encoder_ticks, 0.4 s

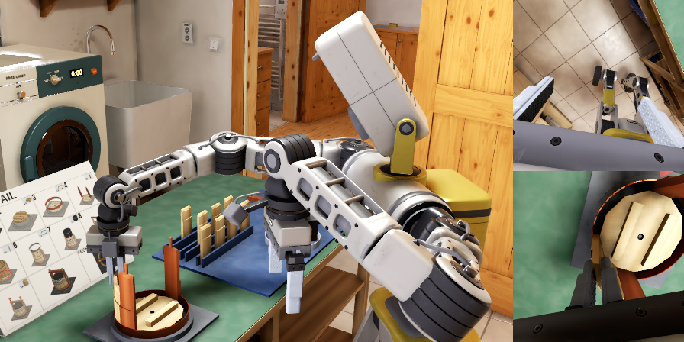R joints 94 16 -107 45 -76 81 129, 603 -175 941, 0 0 -100, -98 21 0, 9. L joints 117 62 -82 118 -62 111 -118, 330 248 1151, 0 0 -100, 0 -100 0, 110. Torso joints 421. Base. Camera 537 1050 1638, -18 -92 -34, -98 19 2
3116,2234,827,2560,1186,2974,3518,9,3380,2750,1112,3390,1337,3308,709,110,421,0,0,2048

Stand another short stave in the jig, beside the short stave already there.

3097,2231,824,2556,1180,2955,3517,0,3380,2750,1112,3390,1337,3308,709,110,421,0,0,2048
